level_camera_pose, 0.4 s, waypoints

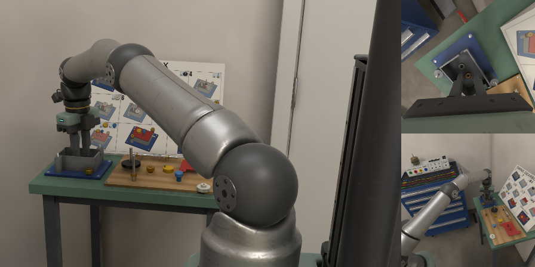R -303 463 1203, 5 100 -1, 56 -2 83, 24. Base. Camera 502, 1 31 95, 100 -4 0
R424616551505600499556498583024 B500500500

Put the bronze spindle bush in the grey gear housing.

R423616551506600498537500593024
